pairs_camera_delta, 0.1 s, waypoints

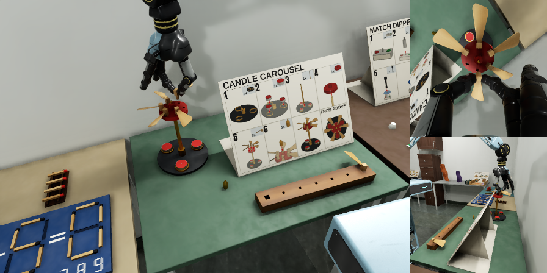R -86 -147 801, 6 73 68, -87 -30 39, 7, tips 0 -16 176, 30 103 173, 0 14 178, -30 100 175. Camera 653, -10 -76 -64

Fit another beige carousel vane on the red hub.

position x=+0 y=+0 z=+1 grip=-7 thumb thumb_x=+0 thumb_y=+9 thumb_z=-3 index index_x=+0 index_y=+5 index_z=-4 middle middle_x=+0 middle_y=-14 middle_z=-7 ring ring_x=+0 ring_y=+0 ring_z=+0
